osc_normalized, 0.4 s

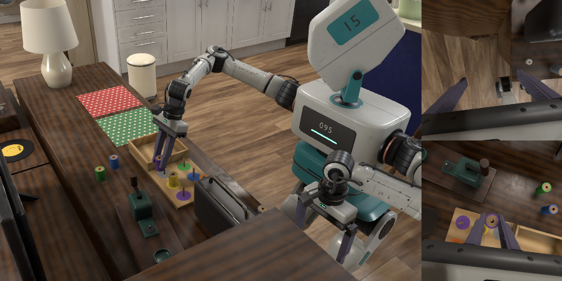R 550 -345 869, 34 2 -94, 7 -100 0, 32. L 400 215 873, 0 0 -100, 0 -100 0, 128. Base. Camera 1070 584 1659, -52 -65 -55, -79 61 3

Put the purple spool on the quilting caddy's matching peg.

[-0.159, 0.460, -0.073, 0.000, -0.006, 0.331, 0.58, 0.000, 0.000, 0.000, 0.000, 0.000, 0.000, -1.00, 0.000, 0.000, 0.000]
